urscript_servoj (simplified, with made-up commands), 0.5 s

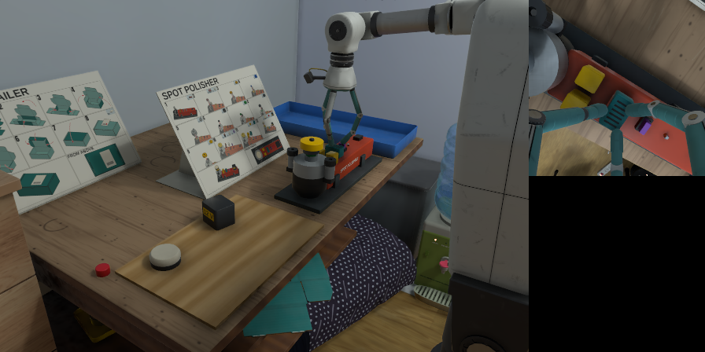R joints 94 79 -100 79 -88 81 -93, 494 -549 869, 0 0 -100, 4 -100 0, 26, tips 0 -20 200, 16 9 200, -18 10 199. Torso joints 335. Base. Camera -3 468 1297, 53 -73 -44, -81 -59 0
servoj([1.6371, 1.3801, -1.7501, 1.3765, -1.5427, 1.4055, -1.6155])
rq_move(216)
set_thumb([0.000, -0.020, 0.200])
set_index([0.016, 0.009, 0.200])
set_middle([-0.018, 0.010, 0.199])
set_torso([0.335])
set_base([0.000, 0.000, 0.0000])

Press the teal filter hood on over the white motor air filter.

rq_move(244)
set_thumb([0.000, -0.009, 0.200])
set_index([0.006, 0.003, 0.200])
set_middle([-0.010, 0.006, 0.199])
